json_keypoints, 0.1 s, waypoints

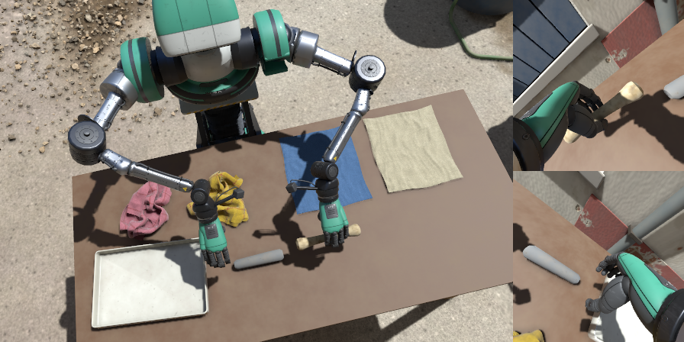R 592 -83 911, 10 1 -100, 100 0 10, 61, tips 15 9 125, 21 85 125, 4 85 125, -12 86 122, -28 88 109. L 623 234 899, 24 -1 -97, -97 4 -24, 24, tips 15 -26 124, 21 -65 125, 4 -65 125, -12 -64 122, -27 -64 109. Base. Camera 940 36 2154, -42 2 -91, 21 98 -7
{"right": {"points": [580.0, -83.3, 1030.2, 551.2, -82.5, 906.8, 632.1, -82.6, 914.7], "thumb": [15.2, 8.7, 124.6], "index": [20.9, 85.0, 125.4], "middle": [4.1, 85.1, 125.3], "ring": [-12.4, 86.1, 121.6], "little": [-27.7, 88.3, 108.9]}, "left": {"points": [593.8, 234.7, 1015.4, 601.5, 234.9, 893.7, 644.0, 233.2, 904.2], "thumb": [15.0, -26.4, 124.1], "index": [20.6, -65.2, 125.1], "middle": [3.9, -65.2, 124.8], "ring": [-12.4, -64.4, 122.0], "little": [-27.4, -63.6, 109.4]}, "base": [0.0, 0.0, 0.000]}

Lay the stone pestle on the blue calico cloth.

{"right": {"points": [579.4, -79.8, 1030.1, 551.3, -80.1, 906.5, 632.5, -80.1, 915.0], "thumb": [15.3, 8.5, 124.5], "index": [20.9, 84.9, 125.4], "middle": [4.1, 85.3, 125.4], "ring": [-12.4, 86.2, 121.6], "little": [-27.6, 88.3, 108.5]}, "left": {"points": [593.8, 237.5, 1015.3, 609.5, 237.2, 895.5, 637.3, 236.1, 902.6], "thumb": [14.0, -44.6, 119.1], "index": [20.1, -54.2, 122.0], "middle": [4.2, -61.5, 123.8], "ring": [-12.6, -62.2, 121.1]}, "base": [2.4, 47.0, 0.000]}
